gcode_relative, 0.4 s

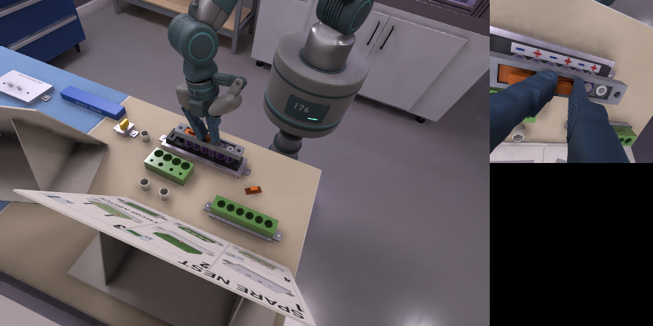R 502 -242 97, 1 21 -98, 10 97 21, 19. Base. Camera 950 -111 605, -61 -5 -79, -26 95 14

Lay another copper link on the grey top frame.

G91 G1 X-0.5 Y0.7 Z-1.3 A0.0 B0.0 C0.0 S28.6
